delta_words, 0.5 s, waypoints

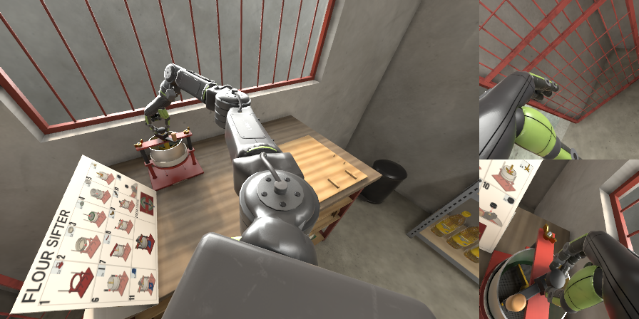R -320 390 617, 0 100 -1, -98 0 -20, 22, tips 15 27 125, 24 64 126, 6 64 126, -10 40 66, -22 39 59. L -441 224 -302, -1 100 0, 99 1 -14, 96, tips 15 12 123, 21 -106 124, 4 -106 125, -13 -107 122, -28 -104 102. Base. Head -72 42. Camera 640, 0 67 74, 100 0 0

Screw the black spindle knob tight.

R cw 25 close 18t502521494i499492497m500490496r500500495l501500495 L right 0 tipaway 0 B500500500 E501500
